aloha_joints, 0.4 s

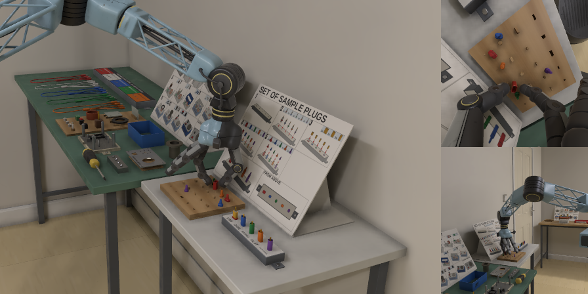R joints -50 71 -64 93 70 69 172, 752 145 47, -6 3 -100, -90 43 7, 19, tips 0 -22 176, 30 125 157, 0 20 178, -30 124 157. Torso joints 527. Camera 367 -1213 676, 26 90 -36, 96 -27 3
[-0.871, 1.247, -1.120, 1.622, 1.223, 1.196, 2.996, 0.12, 0.000, -0.022, 0.176, 0.030, 0.125, 0.157, 0.000, 0.020, 0.178, -0.030, 0.124, 0.157, 0.527]

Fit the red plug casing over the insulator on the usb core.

[-0.870, 1.247, -1.119, 1.624, 1.224, 1.195, 2.994, 0.07, 0.000, -0.018, 0.176, 0.030, 0.124, 0.157, 0.000, 0.015, 0.178, -0.030, 0.124, 0.157, 0.527]
